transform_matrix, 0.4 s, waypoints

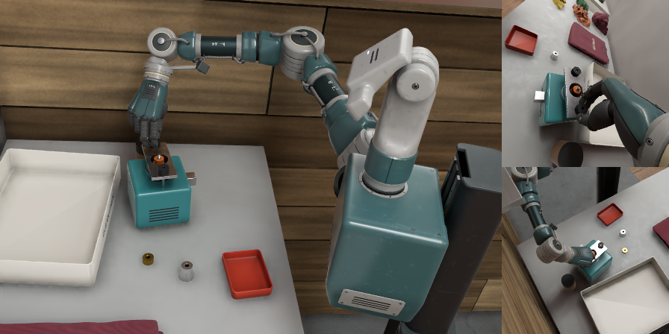R 545 -304 171, -1 1 -100, 3 100 1, 17, tips 14 29 125, 23 62 125, 7 60 125, -9 40 60, -21 39 55. Base. Camera 183 781 953, 9 -80 -59, -98 -19 11
matrix: -1.000 0.028 -0.008 0.545 0.028 1.000 0.012 -0.304 0.009 0.012 -1.000 0.171; gripper: 0.017; thumb: 0.014 0.029 0.125; index: 0.023 0.062 0.125; middle: 0.007 0.060 0.125; ring: -0.009 0.040 0.060; little: -0.021 0.039 0.055
base: 0.000 0.000 0.000

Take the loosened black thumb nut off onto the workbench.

matrix: -0.647 -0.763 -0.005 0.542 -0.763 0.647 0.011 -0.304 -0.005 0.011 -1.000 0.170; gripper: 0.002; thumb: 0.017 0.052 0.117; index: 0.022 0.052 0.121; middle: 0.006 0.051 0.121; ring: -0.010 0.041 0.057; little: -0.021 0.041 0.052
